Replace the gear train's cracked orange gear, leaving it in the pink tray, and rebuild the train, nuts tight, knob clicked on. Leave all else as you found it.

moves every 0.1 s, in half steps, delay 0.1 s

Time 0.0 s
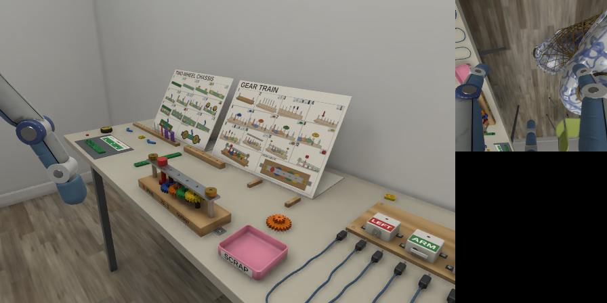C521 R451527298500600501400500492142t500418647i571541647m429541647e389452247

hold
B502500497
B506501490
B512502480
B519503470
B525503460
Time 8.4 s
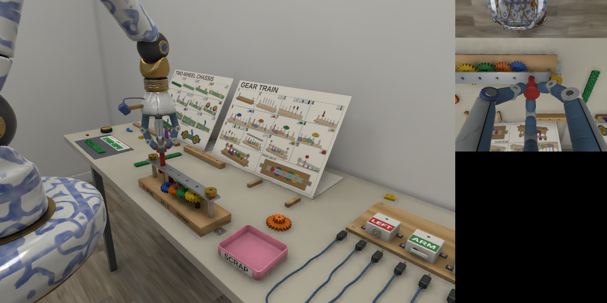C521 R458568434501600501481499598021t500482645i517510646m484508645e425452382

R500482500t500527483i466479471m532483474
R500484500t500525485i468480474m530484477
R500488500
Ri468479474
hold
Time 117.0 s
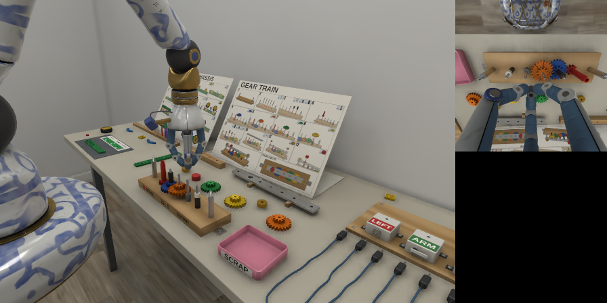C521 R479572414500600500481500598009t500487645i511506645m489506645e440453370

R504516498
R501506498
hold
hold
hold
R497500498i491497496m508497496
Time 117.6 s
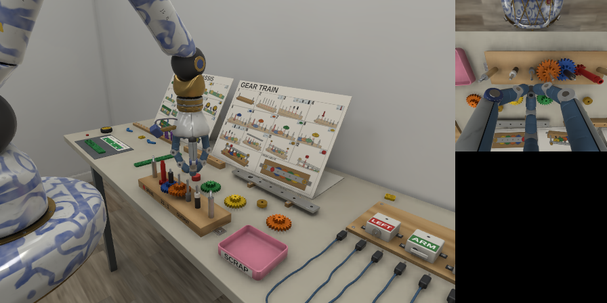C521 R481575413500600500481500598009t500487645i511506645m489506645e443455371

R493502496
R492502493
R492500493
R492500493
R492502493
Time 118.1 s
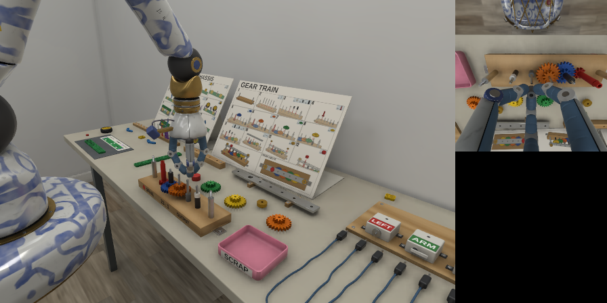C521 R479576412500600500481500598009t500488645i511506645m489506645e442454371

R494506494
R495508497
R498508499
R500510500
R500510500
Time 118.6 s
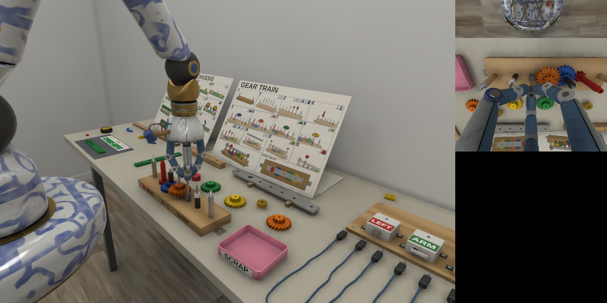C521 R478578411500600500481500598009t500488645i511506645m489506645e442454371

R500510500
R500510500
R500510500
R500510500
R500510500
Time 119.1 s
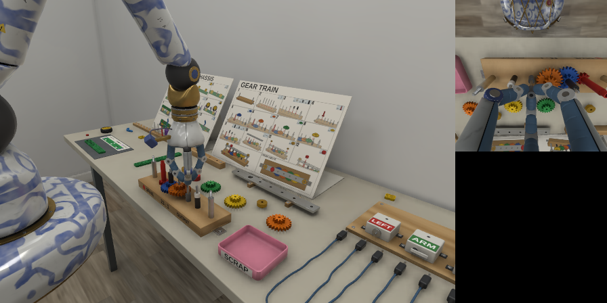C521 R478580411500600500481500598009t500488645i511506645m489506645e444455372

R500510500
R500510500
R501510498
R499510497
R498510499
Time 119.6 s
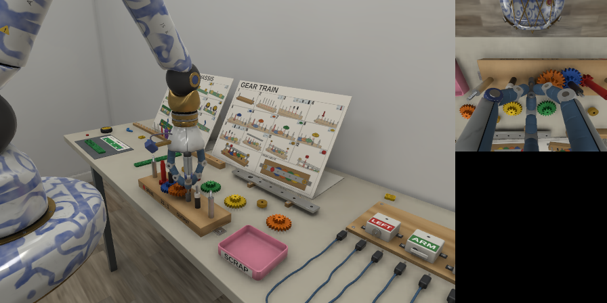C521 R478583411500600500481500598009t500488645i511506645m489506645e446456373

R500510500
R500510500
R500510500
R500510500
R500508500
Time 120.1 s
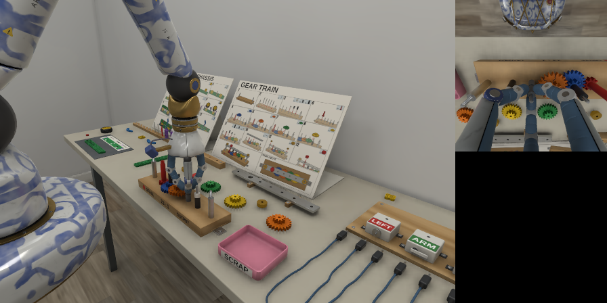C521 R478586411500600500481500598009t500488645i511506645m489506645e447458374

R500504500t500504498i491496495m508498496
hold
R500500500
Rm508497496
Rt500503499i493497496m506498497
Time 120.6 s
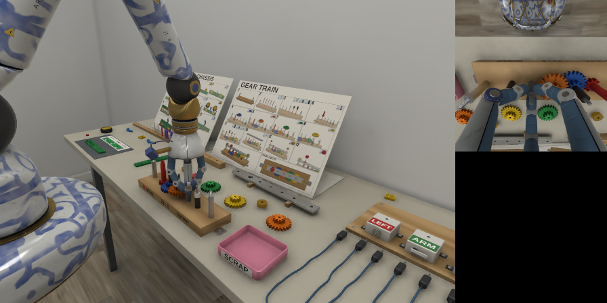C521 R478587411500600500481500598009t500487645i511506645m489507645e448458375

R500498500t500501500i498499499m502499499
Rt500499500i501500500m499500500
R500498500t500499500i501501500m499501500
Rt500498500i501501500m499501500
R500498500t500498500i502501500m498501500
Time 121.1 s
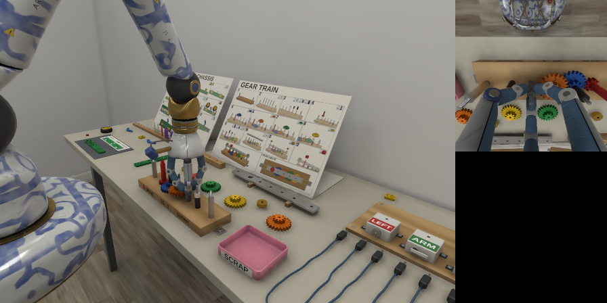C521 R478587411500600500481500598013t500486646i512507645m488508645e448458375

R500496500t500494500i505503500m495503500
R500480500t500491501i508505501m492504501
R500462500t500492501i508505501m493504501
R497452501t500495500m495503501
R494454506t500497500
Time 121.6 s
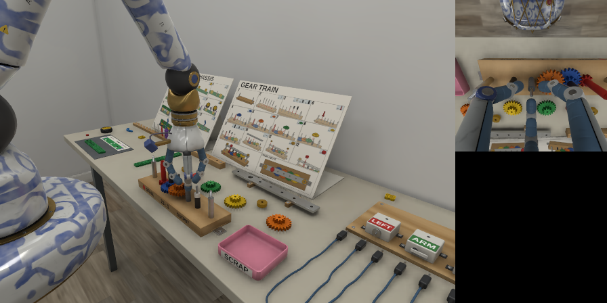C521 R478581411500600500481500598032t500476646i520512646m480512646e445456373

R482472522
R471494537m499500500
R472524535
R480548525
R490550513
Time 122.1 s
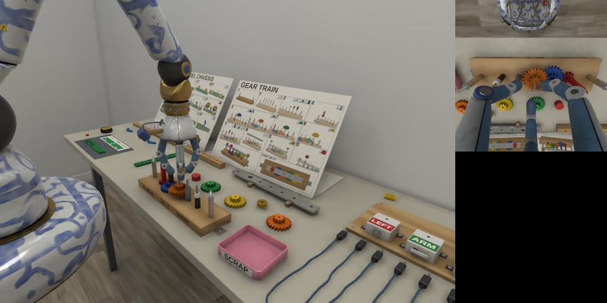C521 R472580417500600500481500598036t500474646i522513646m478513646e441455374

R495538504
R498520499
hold
hold
hold
R500502500
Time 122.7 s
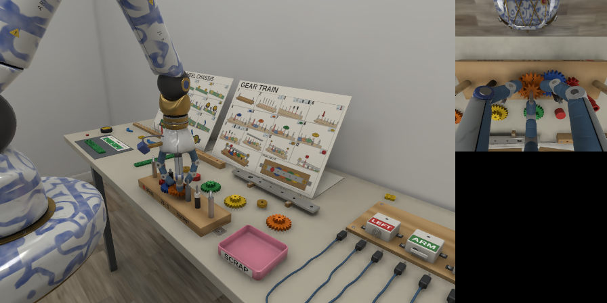C521 R471587418500600500481500598036t500474646i522513646m478513646e446458379

R500504500
R500508500
R500508500
R500506500
hold
